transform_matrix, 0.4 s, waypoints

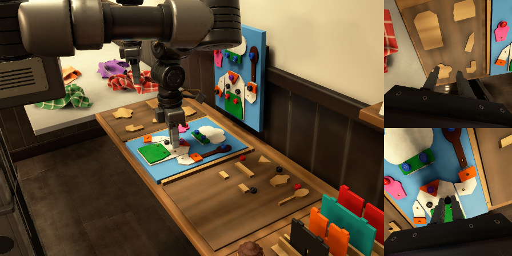R 392 -58 55, 0 0 -100, -3 -100 0, 16. L 365 263 149, 0 0 -100, -28 -96 0, 41. Base. Camera 153 -964 607, 27 83 -48, 94 -34 -6
right matrix: 0.999 -0.034 0.001 0.392 -0.034 -0.999 -0.001 -0.058 0.001 0.001 -1.000 0.055; gripper: 0.016
left matrix: 0.959 -0.283 -0.002 0.365 -0.283 -0.959 0.002 0.263 -0.003 -0.002 -1.000 0.149; gripper: 0.041
base: 0.000 0.000 0.000

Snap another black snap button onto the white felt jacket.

right matrix: 0.999 -0.034 -0.002 0.391 -0.034 -0.999 -0.005 -0.056 -0.002 0.005 -1.000 0.044; gripper: 0.000
left matrix: 0.957 -0.291 0.003 0.365 -0.292 -0.957 0.002 0.262 0.002 -0.003 -1.000 0.148
base: 0.001 0.000 0.001
